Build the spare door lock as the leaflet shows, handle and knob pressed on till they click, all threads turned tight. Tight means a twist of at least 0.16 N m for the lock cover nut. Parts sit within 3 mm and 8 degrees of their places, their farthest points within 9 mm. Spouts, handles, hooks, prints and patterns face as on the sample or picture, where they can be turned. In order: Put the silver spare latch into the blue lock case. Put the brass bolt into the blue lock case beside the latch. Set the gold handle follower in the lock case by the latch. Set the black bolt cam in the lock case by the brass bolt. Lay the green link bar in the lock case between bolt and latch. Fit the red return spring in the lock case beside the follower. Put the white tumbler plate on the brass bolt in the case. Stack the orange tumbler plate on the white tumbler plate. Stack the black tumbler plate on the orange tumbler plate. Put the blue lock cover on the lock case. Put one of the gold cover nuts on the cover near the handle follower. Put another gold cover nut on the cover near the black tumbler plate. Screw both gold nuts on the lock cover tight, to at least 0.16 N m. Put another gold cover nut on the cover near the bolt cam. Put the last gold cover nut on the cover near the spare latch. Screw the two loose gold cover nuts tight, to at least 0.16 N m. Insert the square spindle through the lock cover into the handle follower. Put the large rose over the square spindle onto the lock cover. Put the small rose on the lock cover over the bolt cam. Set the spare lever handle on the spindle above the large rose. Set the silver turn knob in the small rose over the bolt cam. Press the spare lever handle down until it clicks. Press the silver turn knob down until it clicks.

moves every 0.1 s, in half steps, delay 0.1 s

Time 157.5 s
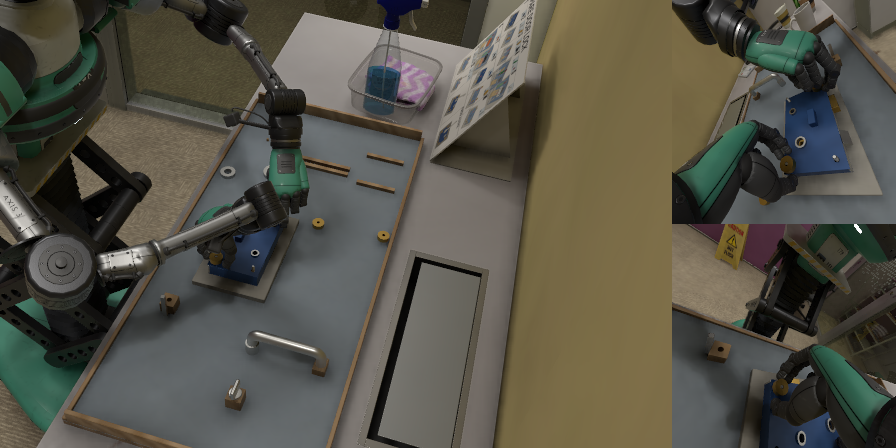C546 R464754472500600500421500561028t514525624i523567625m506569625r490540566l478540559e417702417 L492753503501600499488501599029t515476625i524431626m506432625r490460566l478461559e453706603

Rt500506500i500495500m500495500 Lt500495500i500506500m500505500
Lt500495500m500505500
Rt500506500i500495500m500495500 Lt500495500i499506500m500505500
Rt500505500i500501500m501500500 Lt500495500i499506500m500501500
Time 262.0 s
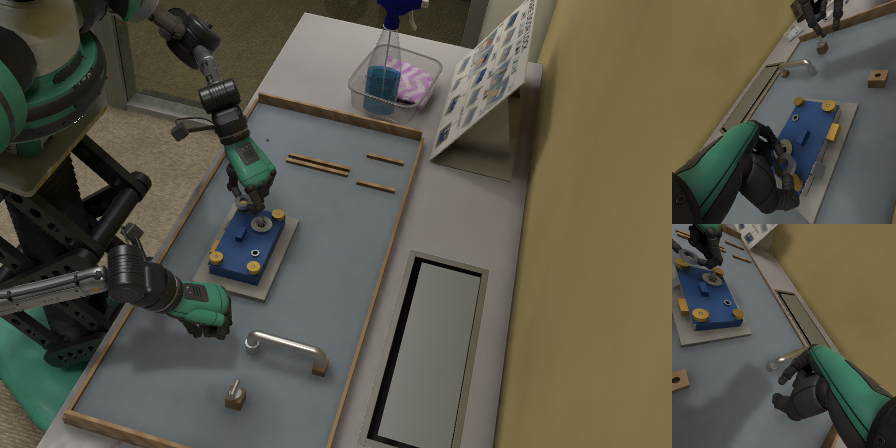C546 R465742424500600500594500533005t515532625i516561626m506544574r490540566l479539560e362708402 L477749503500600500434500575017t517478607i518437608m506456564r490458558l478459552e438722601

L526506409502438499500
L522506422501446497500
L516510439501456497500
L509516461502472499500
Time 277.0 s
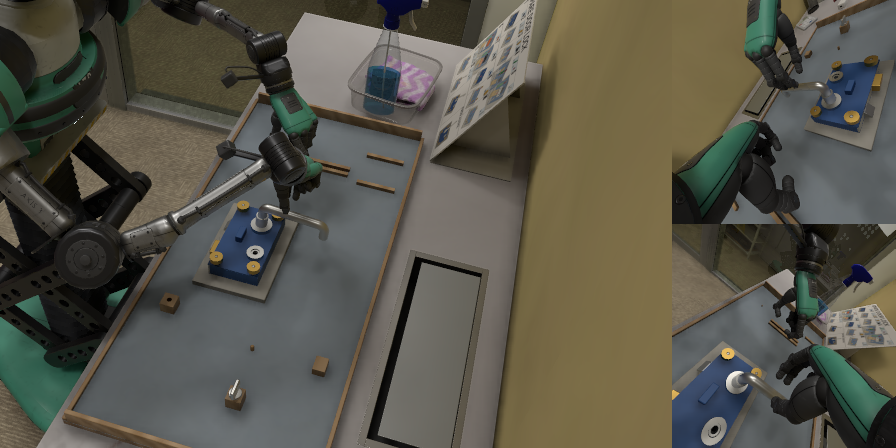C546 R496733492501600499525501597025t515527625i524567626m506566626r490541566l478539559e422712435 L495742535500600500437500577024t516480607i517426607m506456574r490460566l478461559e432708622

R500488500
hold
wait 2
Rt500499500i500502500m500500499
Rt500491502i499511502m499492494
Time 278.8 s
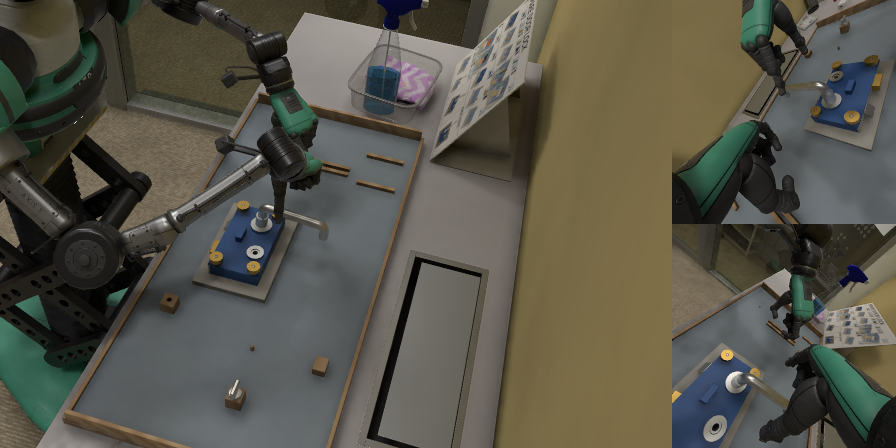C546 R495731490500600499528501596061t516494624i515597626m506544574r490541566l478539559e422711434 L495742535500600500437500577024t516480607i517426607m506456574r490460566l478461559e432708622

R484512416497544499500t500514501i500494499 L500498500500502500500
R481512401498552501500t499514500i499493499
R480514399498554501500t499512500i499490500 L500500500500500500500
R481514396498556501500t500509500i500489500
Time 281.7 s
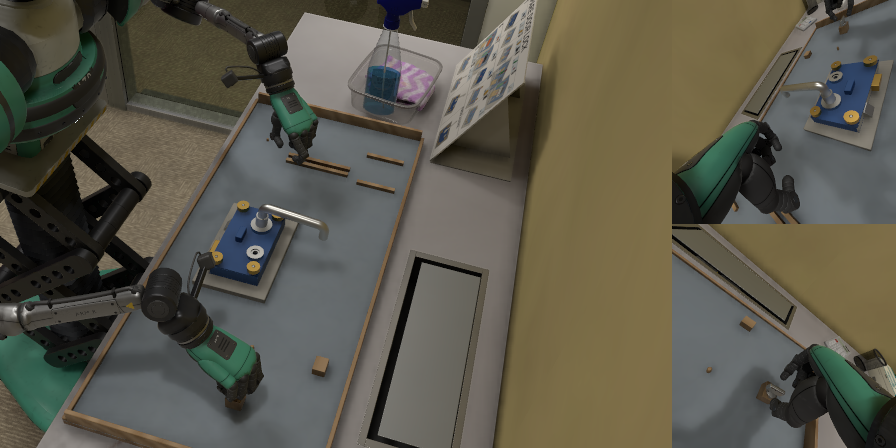C546 R478752404499600500594501467017t515524624i516569625m506544574r490540566l478539559e372716408 L495742535500600500437500578024t516480607i517426607m506456574r490460566l478461559e432708622

R500508500t500503500i500495500
Rt500503500i500495500
Rt500503500i500495500
Rt500503500i500495500
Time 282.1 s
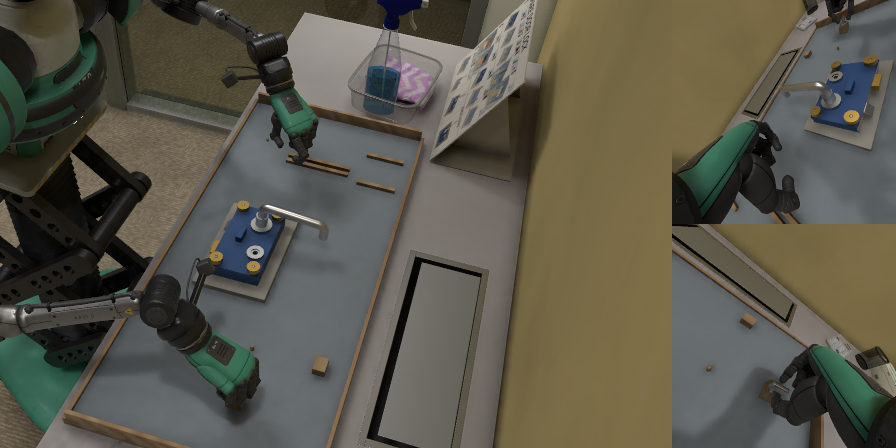C546 R478755404500600499594500466012t515527624i515564625m506544574r490540566l478539559e372717409 L495742535500600500437500578024t516480607i517426607m506456574r490460566l478461559e432708622

Rt500503500i501495500
Rt500504500i501495500
Rt500504500i501495500
Rt500504500i500495500
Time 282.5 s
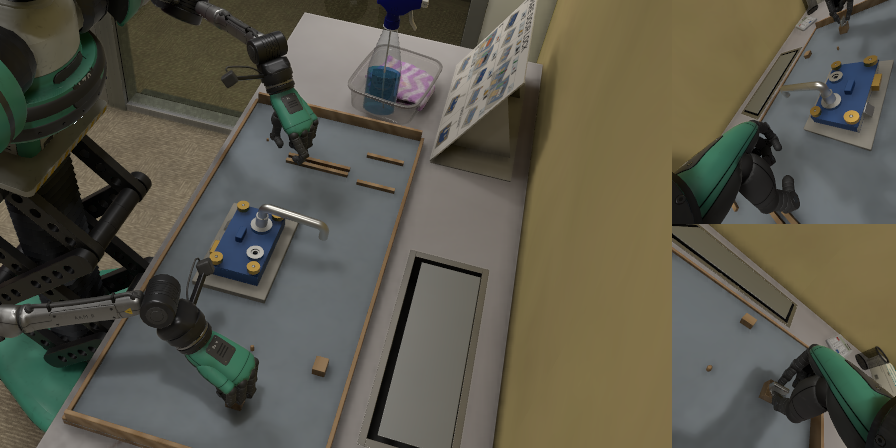C546 R478755404500600499594500466005t515531624i516558626m506544574r490540566l478539559e372717409 L495742535500600500437500578024t516480607i517426607m506456574r490460566l478461559e432708622

Rt500504500i500499499
Rt500504500i500500499
Rt500499500i500497499
Rt500503499i501491498m500500499r500500499
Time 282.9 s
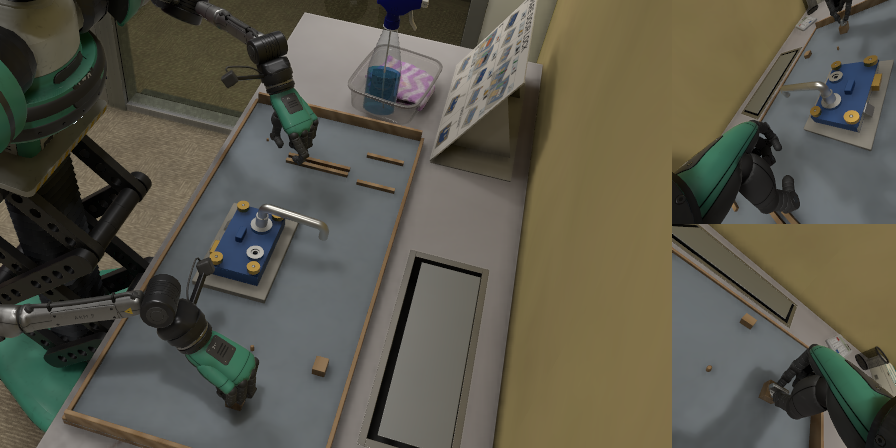C546 R478755404500600499594500466000t515535624i516556625m506544574r490540566l478539559e372717409 L496742535500600500437500578024t516480607i517426607m506456574r490460566l478461559e432708622

R500498500t501508497i502486496m500500497r500500497l501500498
R498484501t501512496i502486495
R498468501t501512496m500500497r500500497l501501497
R498454507t501512496m500500497r500500497 L498498501
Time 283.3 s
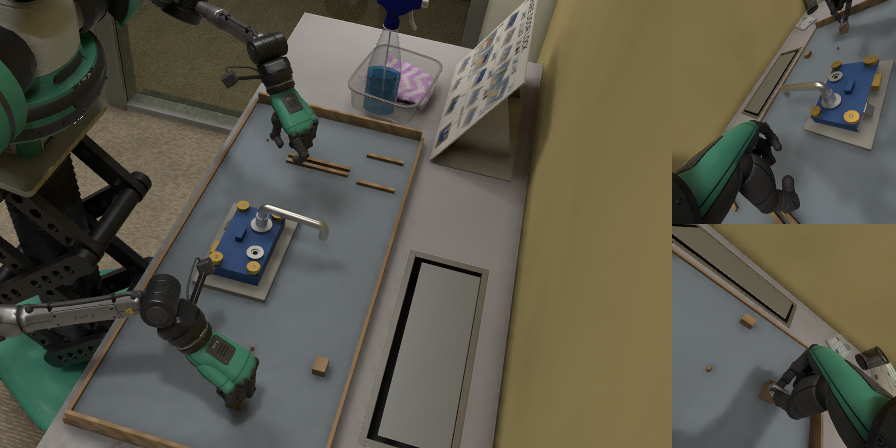C546 R479754404500600499594500466000t515536624i516554626m506544572r490540564l479539558e372717409 L496742535500600500437500578024t516480607i517426607m506456574r490460566l478461559e432708622

R501454519m500500497r500500497l500500498
R502458552501498502500m500500497r500500497l500500498
R504466586501496502500m500500497r500500497l500500498
R506476609501496502500
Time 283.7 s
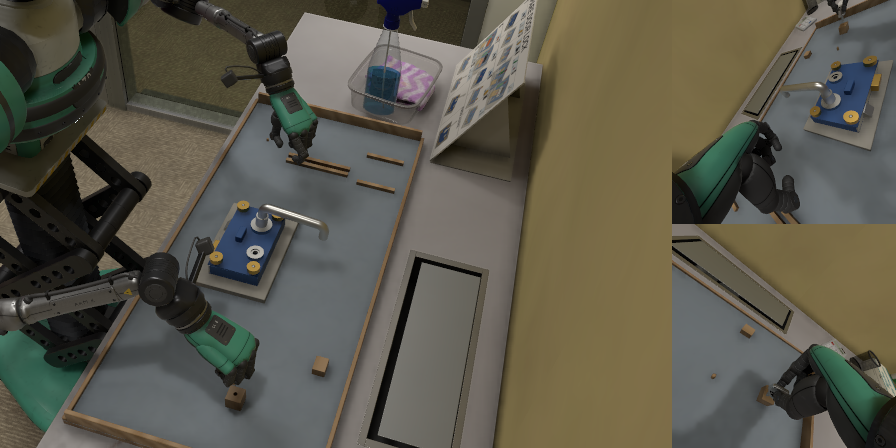C546 R478745409500600500594500466000t515536624i516553626m506544568r490540561l479540555e374716408 L495742535500600500437500578024t516480607i517426607m506456574r490460566l478461559e432708622

R506480615501496502500m500500497r500501497l500501498
R505484618503496501500
R505488618503496501500t502512496m500500497l500501498
R505490618501496504500m500501498r499501499
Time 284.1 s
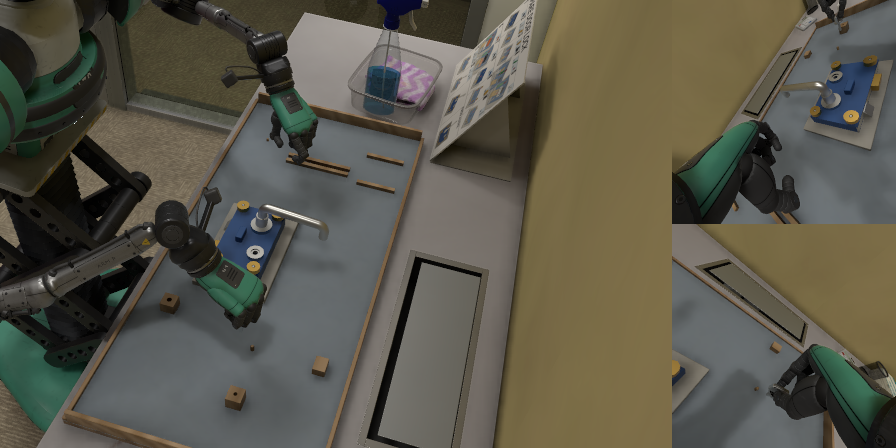C546 R479741429499600500595501469000t515536624i516553626m506544565r490541558l479541553e381721413 L495742535500600500437500578024t516480607i517426607m506456574r490460566l478461559e432708622

R505490618501494504500
R505492618e555516546
R505494613501496502500r500502499
R505496600501496502500
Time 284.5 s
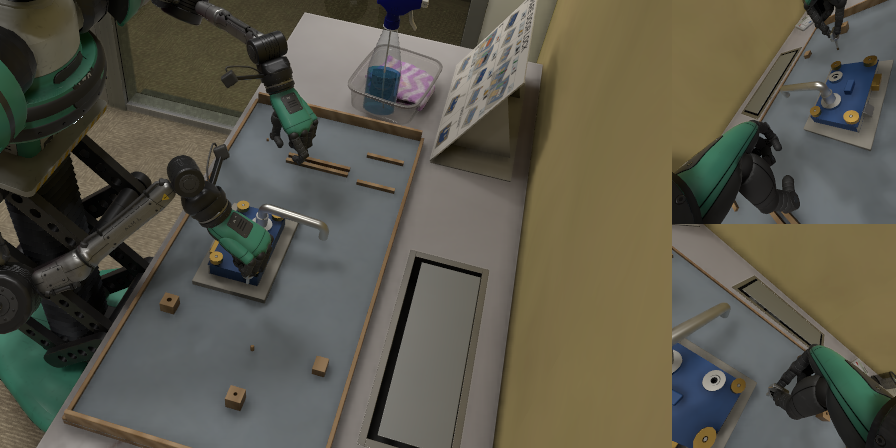C546 R480739457497600501596503472000t515536624i516553626m506545563r490542556l478541551e392725423 L495742535500600500437500578024t516480607i517426607m506456574r490460566l478461559e432708622

R502500582
R502508557503498501500
R502514533
R501520515
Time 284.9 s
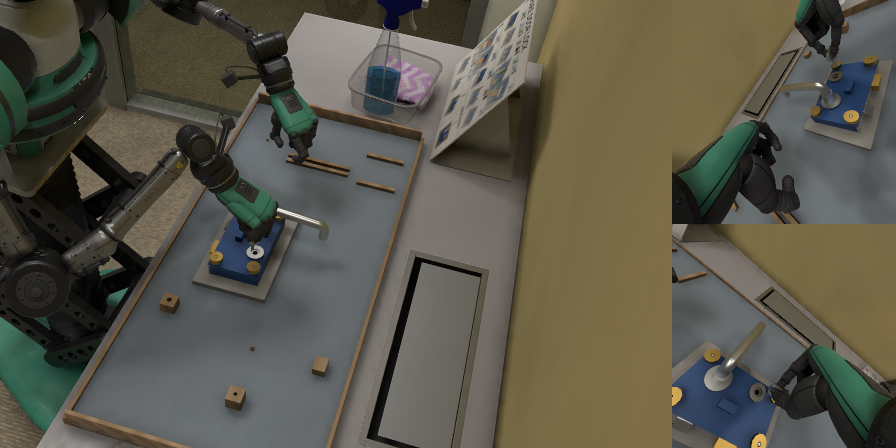C546 R481740474495600501596505474000t515536624i516553626m506545563r490543556l478541551e400727432 L495742535500600500437500578024t516480607i517426607m506456574r490460566l478461559e432708622

R499522504
R498514501
hold
hold
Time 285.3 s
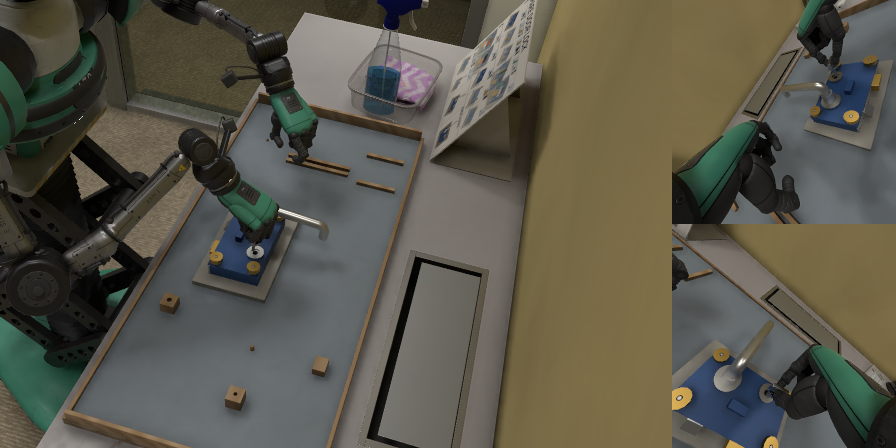C546 R481744477495600502596505474000t515536624i516553626m506545563r490543556l478541551e399728433 L495742535500600500437500578024t516480607i517426607m506456574r490460566l478461559e432708622

hold
R499500498499506496500
R501500497498512494500
R500502500498514494500
R501502502498514494500
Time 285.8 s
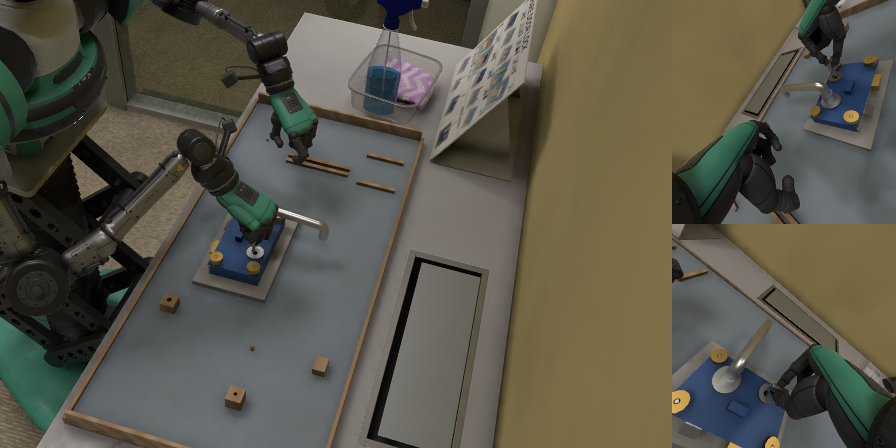C546 R481744476497600502595503470000t515536624i516553626m506545563r490543556l478541551e399729434 L495742535500600500437500578024t516480607i517426607m506456574r490460566l478461559e432708622

R501506502
R500508500499504498500
R499510498
R500510500
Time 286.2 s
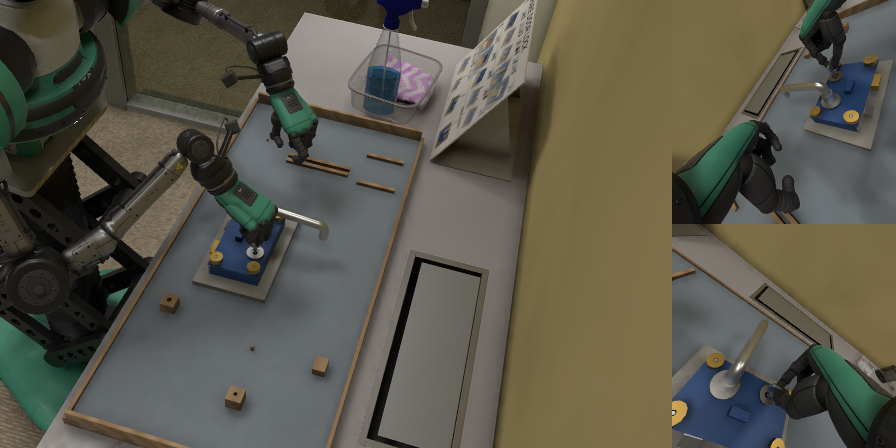C546 R482745476500600501593500464000t515536624i516553626m506545563r490543556l478541551e398729435 L495742535500600500437500578024t516480607i517426607m506456574r490460566l478461559e432708622

R500508500
R500506500
R499504498
R499504498
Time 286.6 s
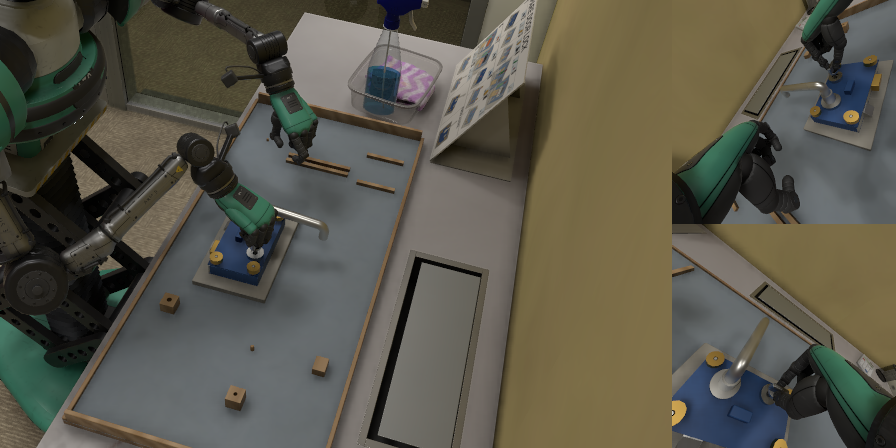C546 R482747476500600501593500463000t515536624i516553626m506545563r490543556l478541551e397730435 L495742535500600500437500578024t516480607i517426607m506456574r490460566l478461559e432708622

R500506500
R501508502
hold
hold
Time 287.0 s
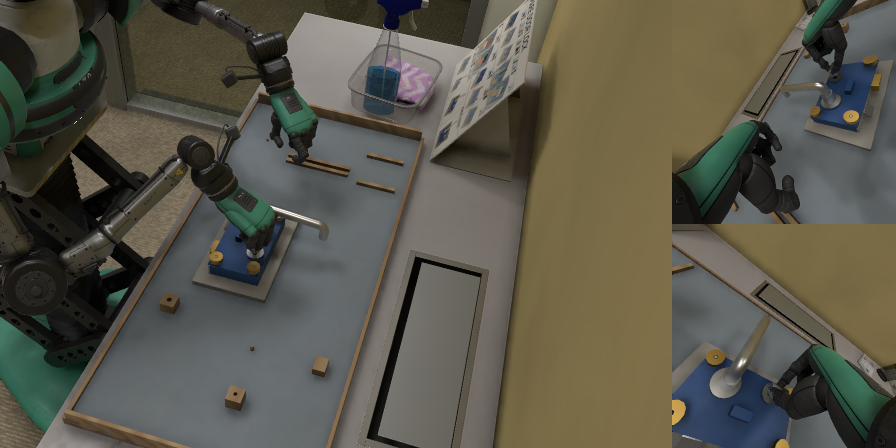C546 R482748476500600501593500463000t515536624i516553626m506545563r490543556l478541551e397730435 L495742535500600500437500578024t516480607i517426607m506456574r490460566l478461559e432708622

hold
R498504501
R498510501
hold
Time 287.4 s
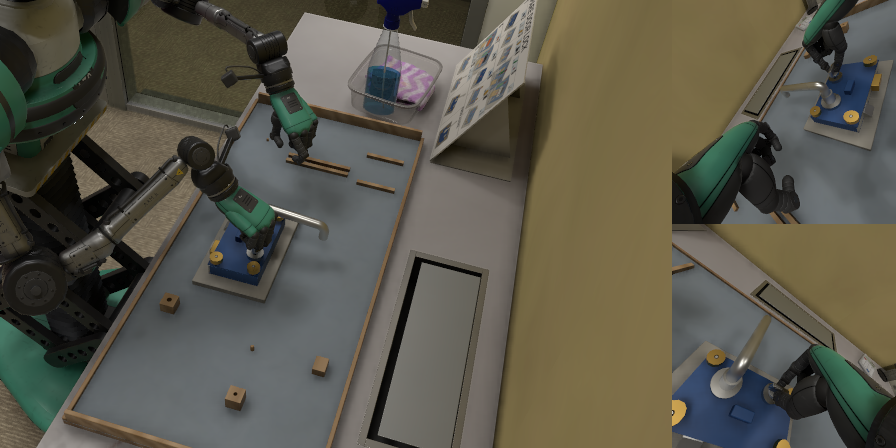C546 R482748476500600501593500463000t515536624i516553626m506545563r490543556l478541551e397730435 L495742535500600500437500578024t516480607i517426607m506456574r490460566l478461559e432708622

hold
R500500500
hold
hold
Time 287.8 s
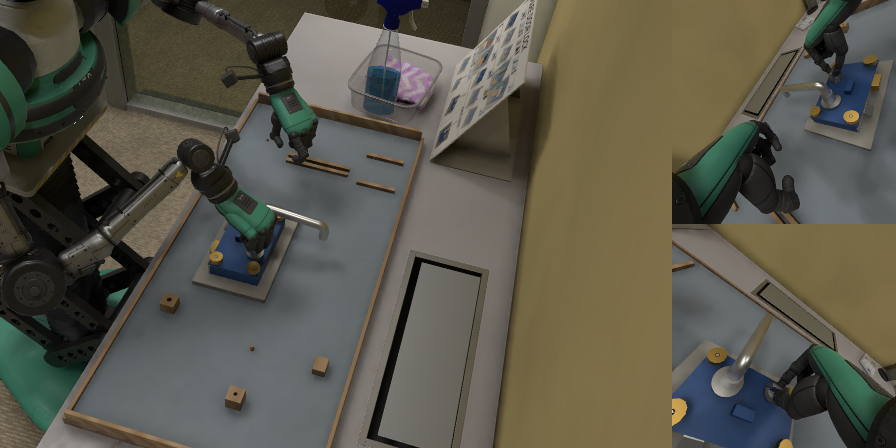C546 R482750476500600501593500463000t515536624i516553626m506545563r490543556l478541551e396730435 L495742535500600500437500578024t516480607i517426607m506456574r490460566l478461559e432708622

hold
Rt502509497i502490496
Rt501503499i501497499
Rt500499500i500501500
Rt500499500i500501500
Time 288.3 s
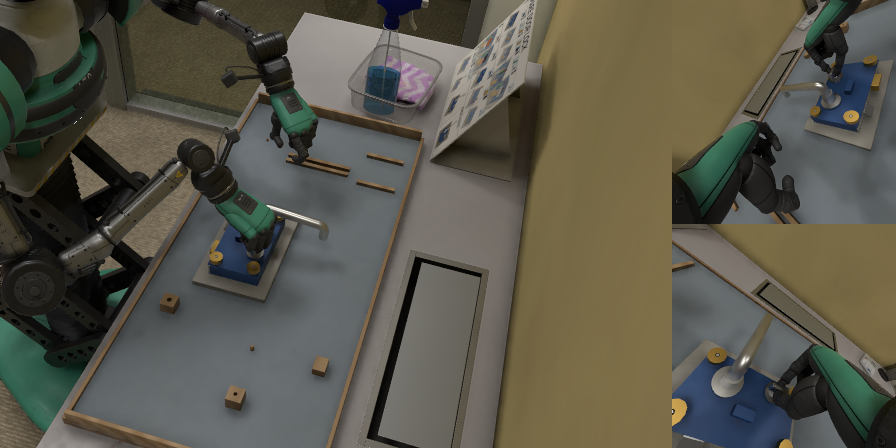C546 R482750476500600501593500463000t515535624i517554626m506545563r490543556l478541551e396730435 L495742535500600500437500578024t516480607i517426607m506456574r490460566l478461559e432708622

Rt500498500i500502500
Rt500498500i499502500
Rt500497500i499503500
Rt500498500i499505500m500500502r500499502l500499502
Rt500501500m500498504r500498504l500499503
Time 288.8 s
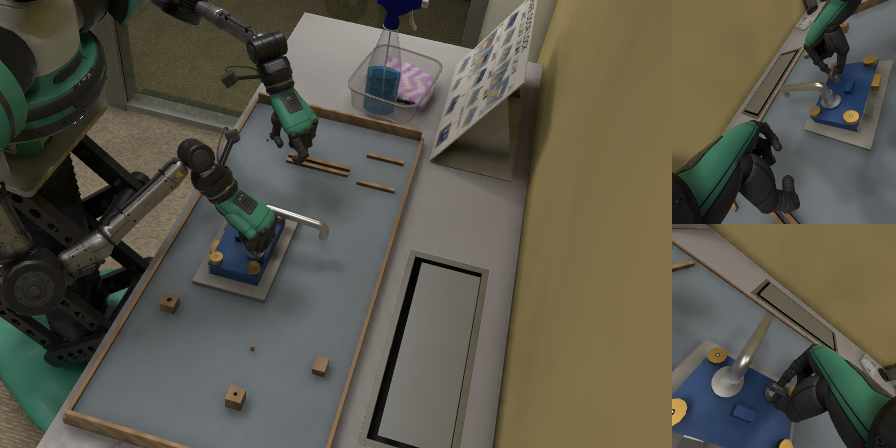C546 R482750476500600501593500463004t515532624i516557626m506545563r490543556l478541551e396730435 L495742535500600500437500578024t516480607i517426607m506456574r490460566l478461559e432708622

Rm500497505r500497505
Rt500501500m500499506r500499505l501499505
Rr500500504
R499498498m500501504r500501503l500500503
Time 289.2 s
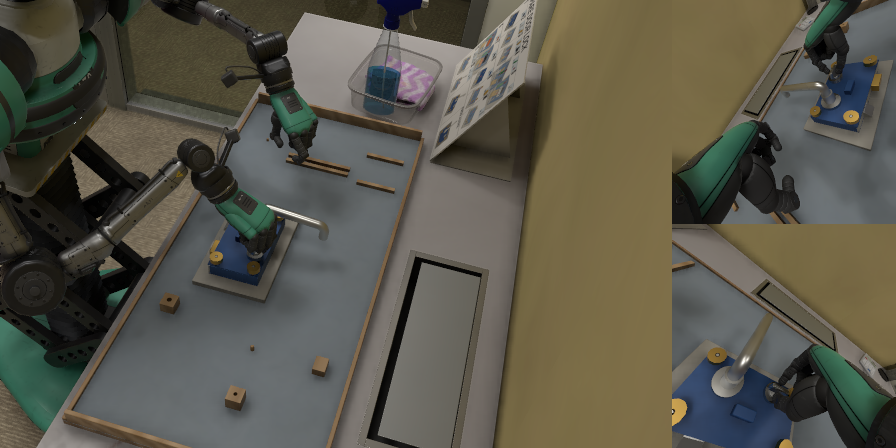C546 R482750476500600501593500463004t515533624i515561626m506543570r490541562l479540556e396730435 L495742535500600500437500578024t516480607i517426607m506456574r490460566l478461559e432708622

R499484498r500500502l500500502
R500470500m500500502r500500502
R501466502m500500502
R500474500r500499501l500500501
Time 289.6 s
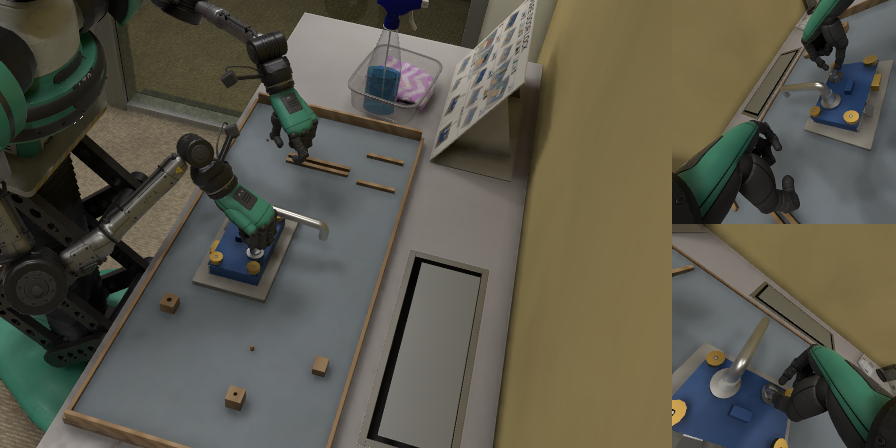C546 R482746476500600501593500463004t515533624i515561626m506543573r490541565l478539559e397730435 L495742535500600500437500578024t516480607i517426607m506456574r490460566l478461559e432708622

R500486500r500499501
hold
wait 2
Lt504498501i499497502m500500501
Lt523487503i499481508m499501515r500500505l501500501
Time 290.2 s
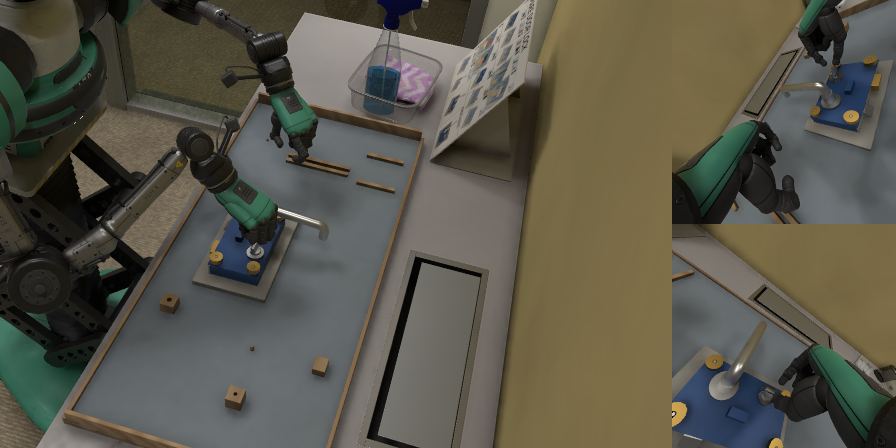C546 R482744476500600501593500463004t515533624i515561626m506543574r490540566l478539559e399729435 L495742535500600500437500578024t516480607i517426607m506456574r490460566l478461559e432708622

Lt543467498i501458505m498471545r499493532l500501513
Lt546449484i505443491m498418543r495453553l492478540
Lt526440470i508456485m499399512r493408532l483435537
Lt496446468i509477487m500427484r494410500l479423512
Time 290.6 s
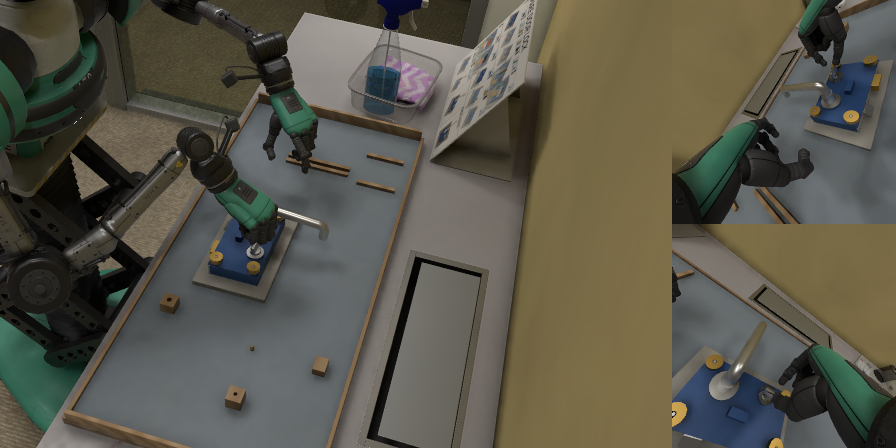C546 R482744476500600501593500463004t515533624i515561626m506543574r490540566l478539559e399729435 L495742535500600500437500578031t560450606i517382613m504425623r489450603l479460579e432708622

Lt487467479i506492493m501471483l487444487
Lt492489493i503504503m500494495l497479487
Lt498505507i499545519m500525515r501506504l500496497
Lt497517517i496588501m500580512r503554517l503522513
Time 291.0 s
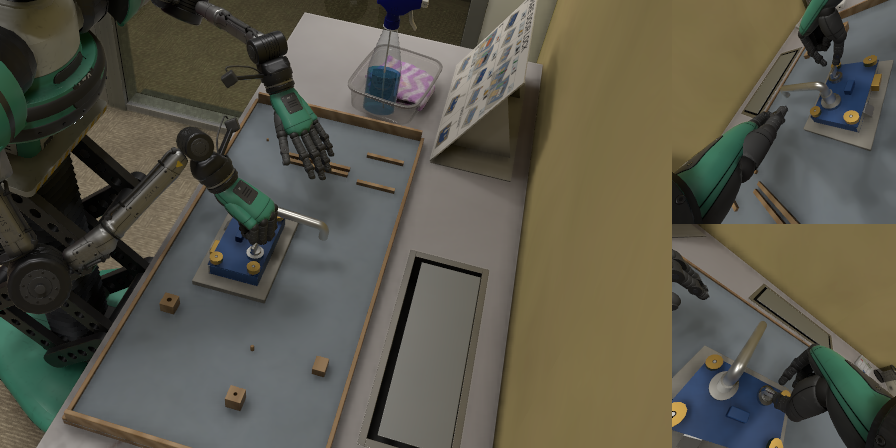C546 R482744476500600501593500463004t515533624i515561626m506543574r490540566l478539559e399729435 L495742535500600500437500578027t561398574i526359600m504353608r483362604l459384592e432708622

Lt486526522i495585463m501602472r506594491l513564507
Lt476528518i495547448m501573444r506585451l518577473
Lt480520511i499511464m501526451r503543444l512550453
Lt489510504i500501487l507515460
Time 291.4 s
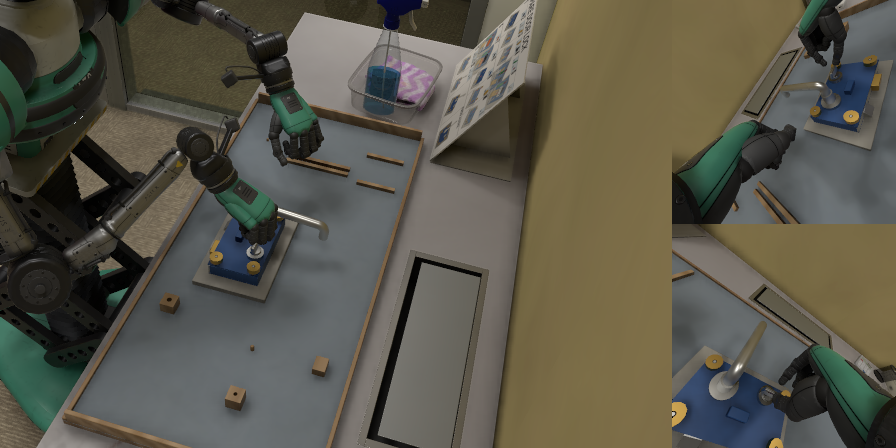C546 R482744476500600501593500463004t515533624i515561626m506543574r490540566l478539559e399729435 L495742535500600500437500578000t546423598i521457577m505458589r489456595l471448595e432708622

Li500500495m500500493l503500487
Lt499502500m500499495r500499494l501499495
R500492500500498500500t500494501i500506500 Lm500499496
R503478501500494500500t500489501i500511500e512490491
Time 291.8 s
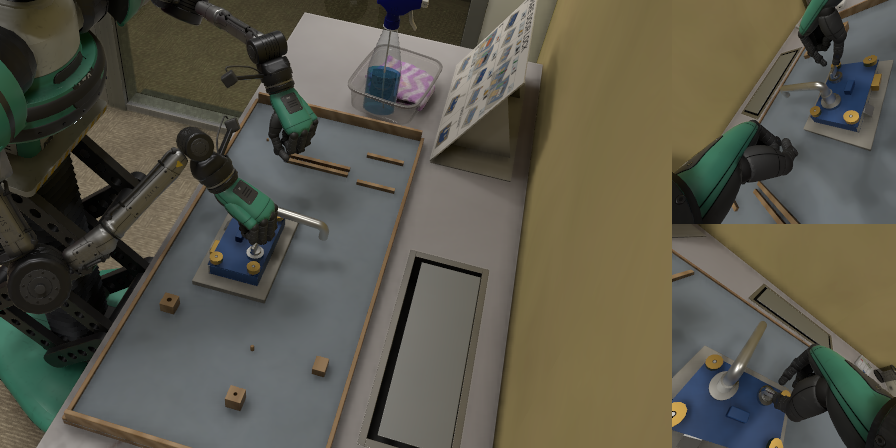C546 R482744476500600501593500463004t515533624i515561626m506543574r490540566l478539559e399729435 L495742535500600500437500578000t535433602i521458564m505461567r490463563l478463557e432708622

R510470505500480500500t500488500i500512500 Ll500500499
R522470509500462500500 Lt499500500
R530478512500448500500 L498494494500504500500
R533486514500440500500 L495486487497510499500
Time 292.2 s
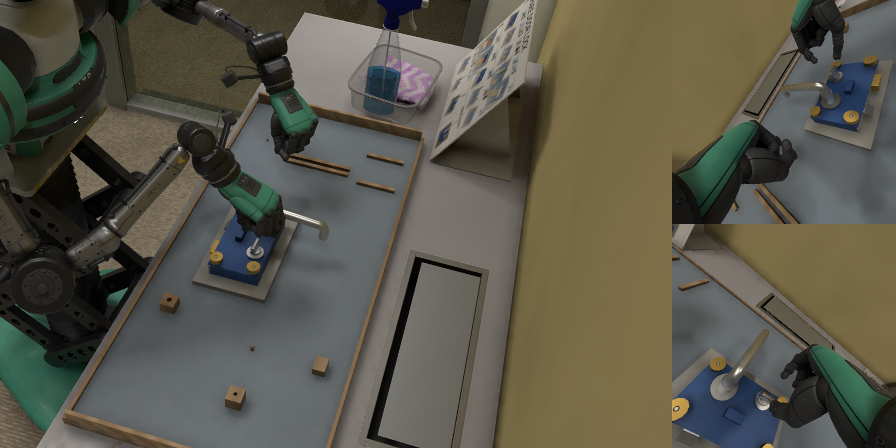C546 R484739477500600500597500477022t515521624i516573626m506543574r490540566l478539559e402727433 L495742535500600500437500578000t535435602i521458563m505460564r490463559l478462555e432708622

R535492515502436499500 L491482469497524497500
R535492515502434499500 L483484449495542498500
R538492516502432499500 L479488431492554496500
R538494516502432499500 L478494423490560497500
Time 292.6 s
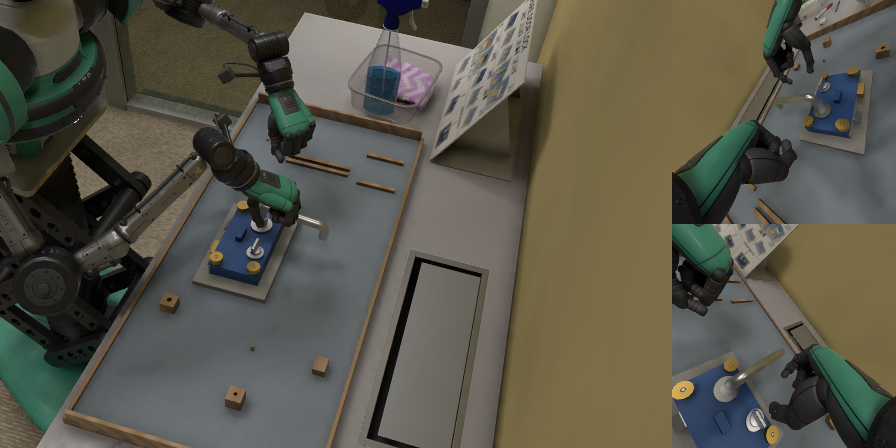C546 R491736481499600500597500522024t515520624i516574626m506543574r490540566l478539559e406722429 L493739529501600498451502587000t535435602i521458563m505460564r490463559l478462555e435709619

R536494517502434499500 L477500421490564497500
R536494517500434500500 L476502424489564498500
R536494517500434500500 L478502429489558500500
R535494515500436500500 L482504439492548501500
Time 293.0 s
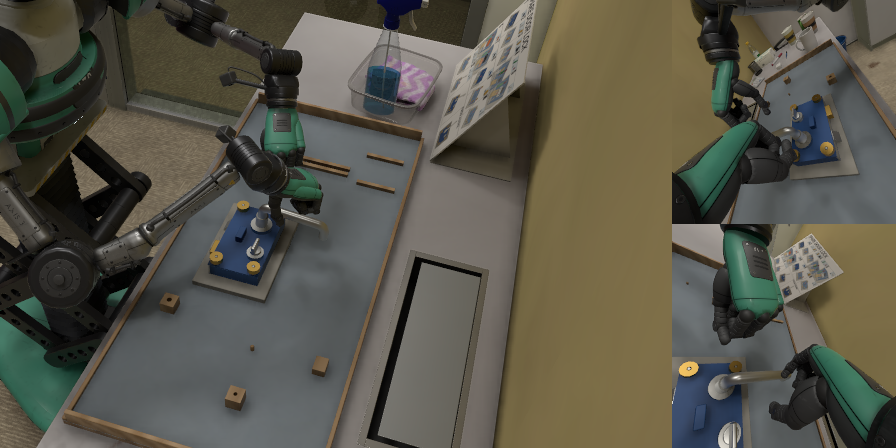C546 R499735484499600500576501565024t515520624i516574626m506543574r490540566l478539559e415716429 L489739512501600491495509599000t535435602i521458563m505460564r490463559l478462555e443714607

R533494514501440497500 L487508454494538500500
R528496513501446497500 L491512469496526499500
R521502511500458500500 L494516483496514499500
R515506507500470500500 L497518492
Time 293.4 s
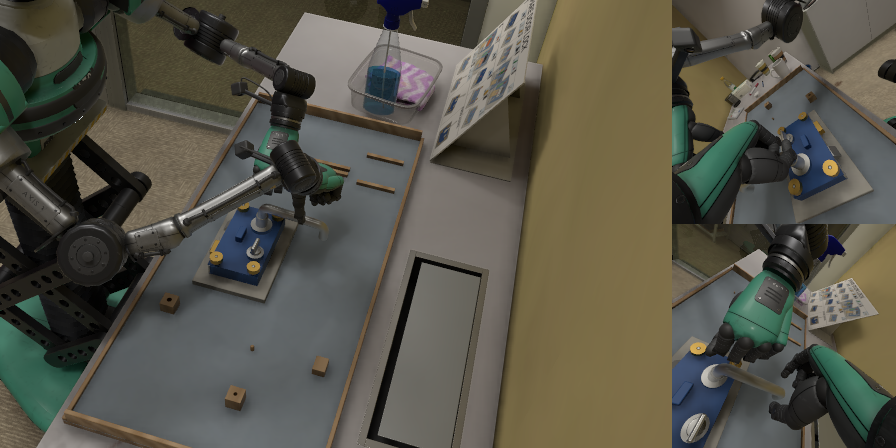C546 R506734487499600500541500591024t515520624i516574626m506543574r490540566l478539559e425708435 L486741501497599487523513596000t535435602i521458563m505460564r490463559l478462555e449716596

R508512505500482500500 L497514499500500500500
R503516503
R500514500
L501500502500500500500
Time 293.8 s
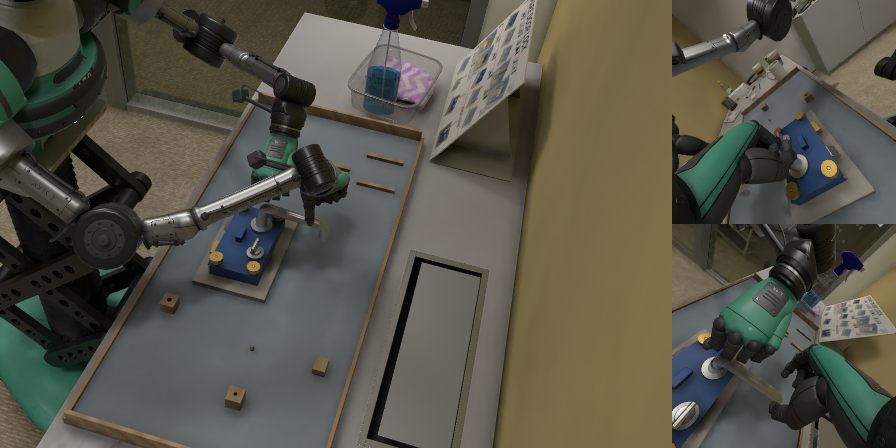C546 R508736488499600501527500596024t515520624i516574626m506543574r490540566l478539559e429705439 L485743500497599486525514596000t535435602i521458563m505460564r490463559l478462555e448717595

hold
hold
hold
R500508500t500506500i499494500
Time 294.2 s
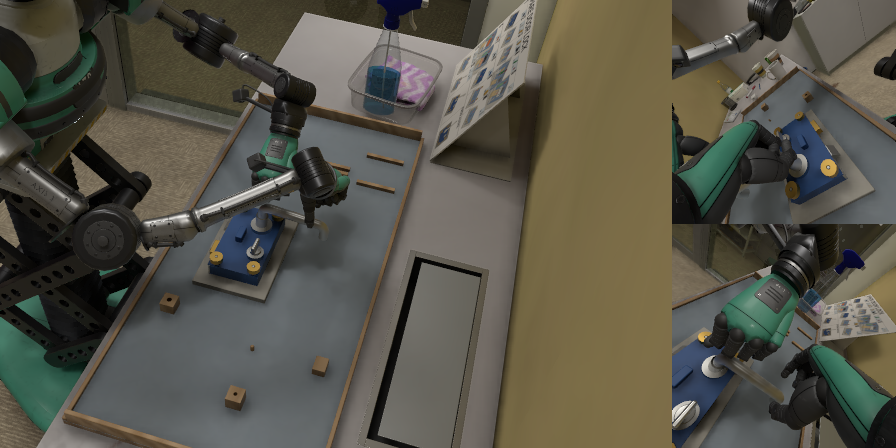C546 R508737488499600500527500596024t515520624i516574626m506543574r490540566l478539559e429705439 L485744501497599486525514596000t535435602i521458563m505460564r490463559l478462555e448717596

R500518500499500498500
R500526500i500494499
R503528501t500504500i500493499
R503522501t500503500i500494500
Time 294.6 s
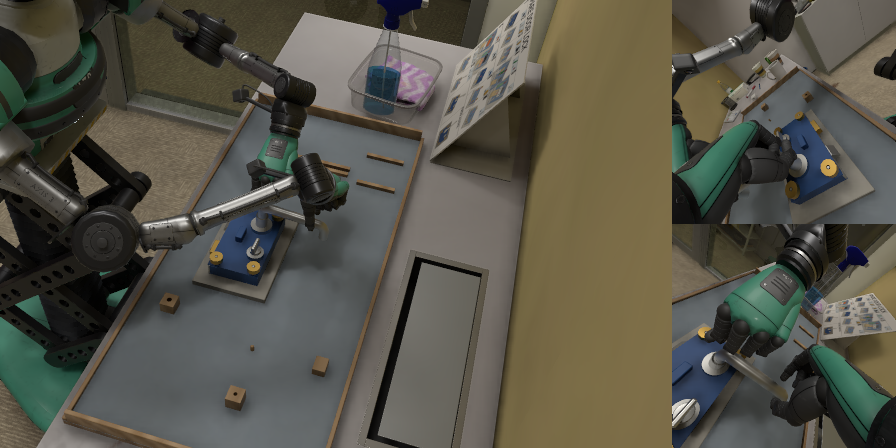C546 R508741488500600500527500596015t515525624i515568625m506543574r490540566l478539559e428707439 L485744501497599487525514596000t535435602i521458563m505460564r490463559l478462555e448717596

R501514502t500503500
R500506500t500504500i501496500
Rt500504500i501495500
Rt500504500i501495500
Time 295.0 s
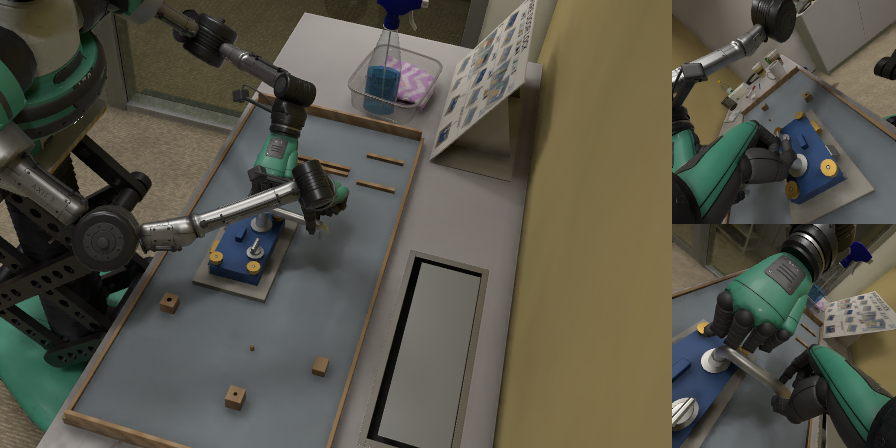C546 R509744488500600500527500596008t515530624i516562625m506543574r490540566l478539559e428707440 L485744501497599487525514596000t535435602i521458563m505460564r490463559l478462555e448717596

Rt500501500i500499500
R498500501t501507498i501493497m500500499r500500499l501500499
Rt501513496i502487495m500500497r500500497l501500497
Rt501517495i502484494
Rt501516495m500500497r500500497l501500497
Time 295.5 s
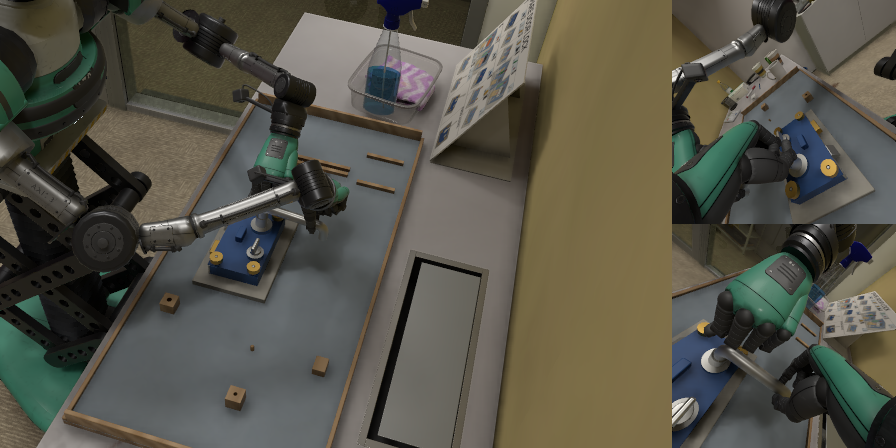C546 R509744488500600500527500596005t515531624i516560625m506544572r490540564l479540557e428708440 L485744501497599487525514596000t535435602i521458563m505460564r490463559l478462555e448717596

Rt502517495i503484494m500500497r500500497
Rm500500497r500500497l500500498
R500498500m500500497r500500497l500500498
R498494501
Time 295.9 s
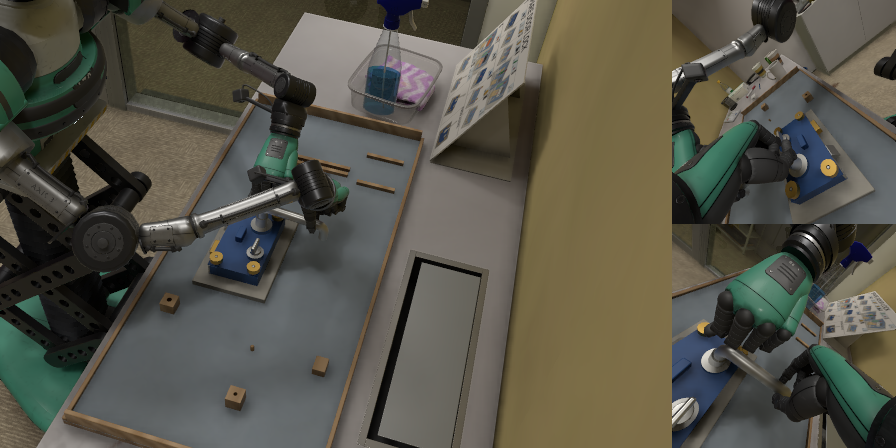C546 R509744488500600500527500596005t515532624i516560625m507544569r490540561l479540555e428708440 L485744501497599487525514596000t535435602i521458563m505460564r490463559l478462555e448717596

R495490504m500500497r500501497l500501498
R495488504
R495488504m500500497l500501498
hold
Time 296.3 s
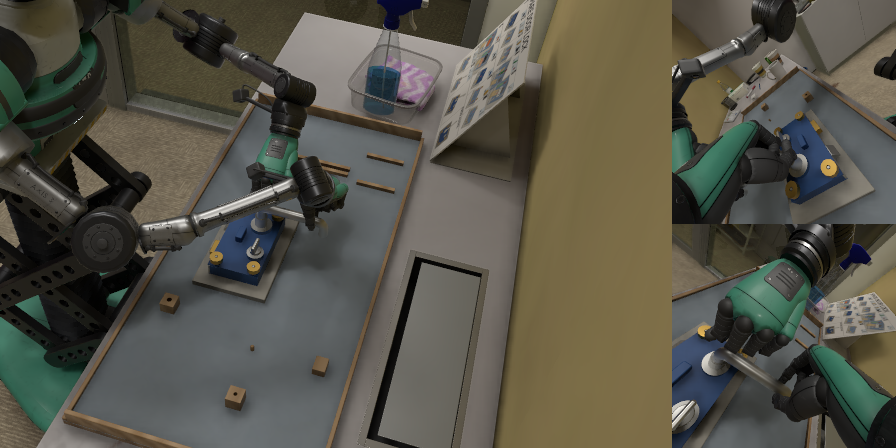C546 R508743489500600500527500596005t515532624i516560625m507544566r490541558l479541552e428708439 L485744501497599487525514596000t535435602i521458563m505460564r490463559l478462555e448717596

Rm500501498r499501499l500501499
hold
hold
Rr500502499 L499506498
L499512498
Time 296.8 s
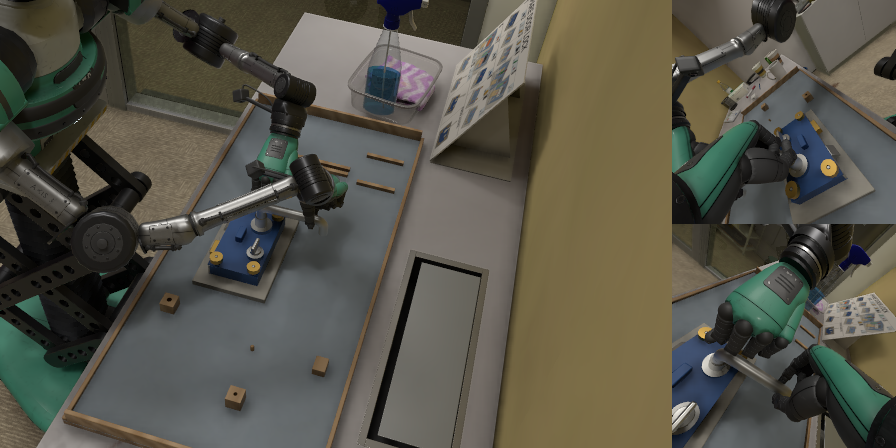C546 R508742489500600500527500596005t515532624i516560625m507545563r490541557l478542551e428707439 L485744501497599487525514596000t535435602i521458563m505460564r490463559l478462555e448717596

L500512500
L500510500
L500510500
L498510501
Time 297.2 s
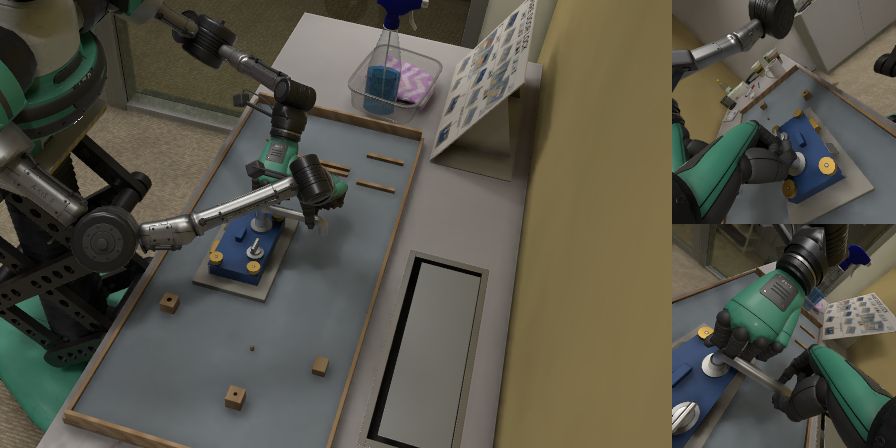C546 R508742489500600500527500596005t515532624i516560625m507545563r490543556l478542551e428707439 L485746500497599487525514596000t535435602i521458563m505460564r490463559l478462555e448718595

L496514501
L496520501
L495524504
L496530506
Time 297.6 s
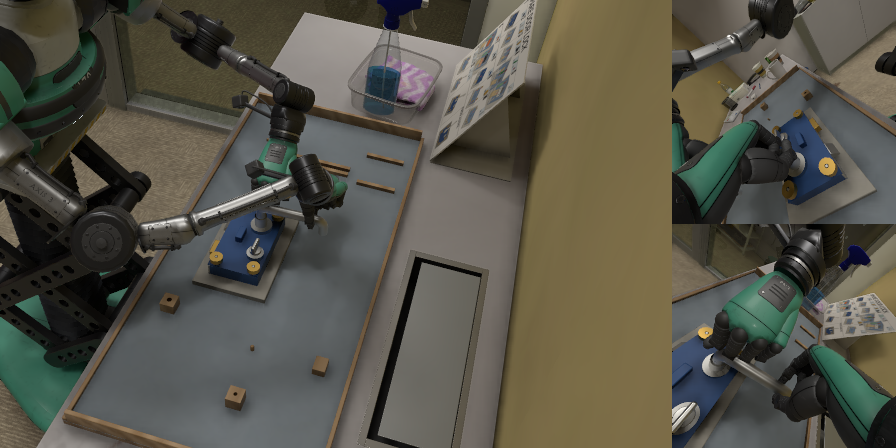C546 R508742489500600500527500596005t515532624i516560625m507545563r490543556l478542551e428707439 L485747500498599485525515596000t535435602i521458563m506460564r490463559l478462555e447718596

L494534507
L492540507
L492544507
L492548507
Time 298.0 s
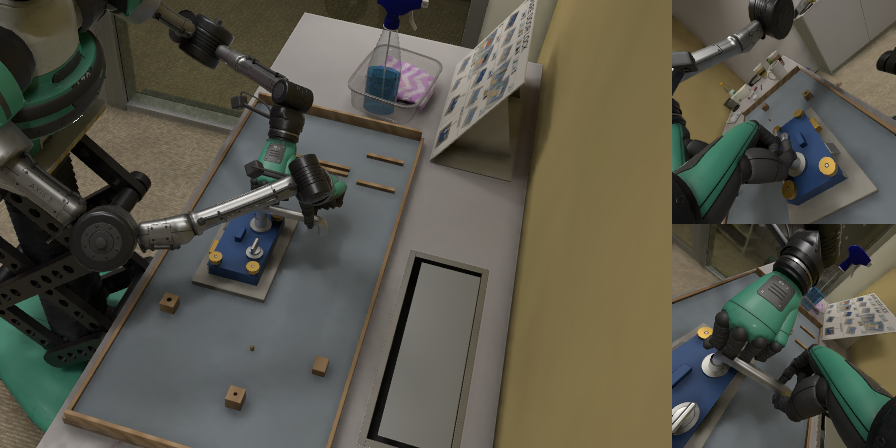C546 R508742489500600500527500596005t515532624i516560625m507545563r490543556l478542551e428707439 L485747500499599483525517595000t535435602i521458563m506460563r490463559l478462555e446718596

hold
Lm499499501
L496540506
L496534506m499499502
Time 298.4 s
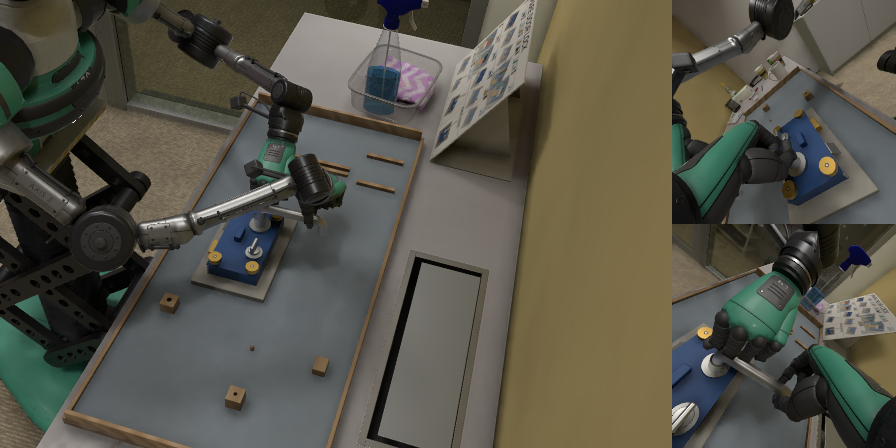C546 R507742489500600500527500596005t515532624i516560625m507545563r490543556l478542551e428708439 L485747500499598482525518595000t535435602i521458563m506460563r490463559l478462555e446719597

Lm500499502
L495534504
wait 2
Rt502508498i501492498 L499526503
Rt499500500i500499500 L499520503
